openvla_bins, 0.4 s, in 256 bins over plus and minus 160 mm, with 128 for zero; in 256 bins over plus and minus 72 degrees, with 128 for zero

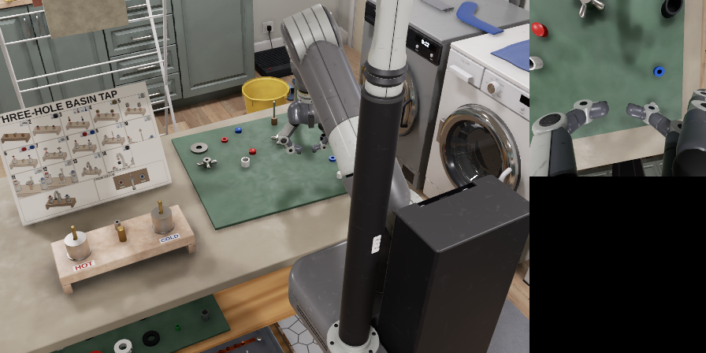R 122 -73 1680, 2 79 61, 100 -8 6, 26, tips 0 -26 158, 30 122 159, 0 23 160, -30 122 159. Base. Camera 1054, -2 -79 -61

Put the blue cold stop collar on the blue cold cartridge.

174 118 158 128 128 129 44 128 128 128 128 128 128 128 128 128 128 128 128 128 128 128
